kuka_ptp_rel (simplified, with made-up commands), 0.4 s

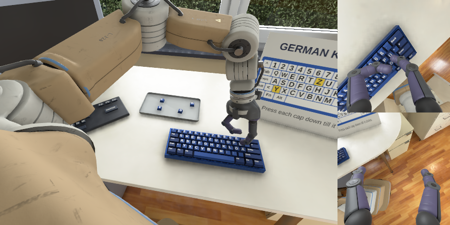R joints 33 109 22 141 -77 27 -120, 317 -384 280, 60 13 -79, 7 -99 -11, 126, tips 0 -74 146, 0 74 147. L joints 102 22 -102 85 -64 19 -116, 446 109 54, -2 -35 -94, -4 -94 35, 0, tips 0 0 147, 0 -11 108. Torso joints 438. Base. Head 46 46. Camera 82 57 479, 48 50 -72, 72 -69 0

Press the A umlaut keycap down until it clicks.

L: PTP_REL {A1 -0.58, A2 -0.60, A3 0.75, A4 1.91, A5 0.23, A6 -1.54, A7 2.27}
L: SET_thumb({thumb_x 0.0, thumb_y 0.0, thumb_z -1.5})
